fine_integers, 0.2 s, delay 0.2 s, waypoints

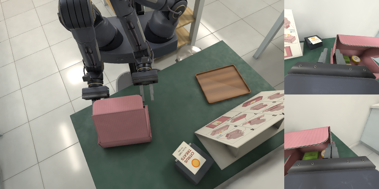R 496 -202 150, 95 -5 -31, -6 -100 -4, 2. L 464 27 170, 97 -2 -24, -2 -100 -1, 28. Base. Camera 835 21 886, -48 -2 -87, 11 99 -8
49623,-20195,14967,25388,-1127,18360,193,46357,2672,16958,24637,-365,19378,2794,0,0,0

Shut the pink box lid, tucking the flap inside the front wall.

49619,-20180,14974,25437,-1213,18204,0,46138,3374,24910,27890,-30,14384,3178,7,12,-1
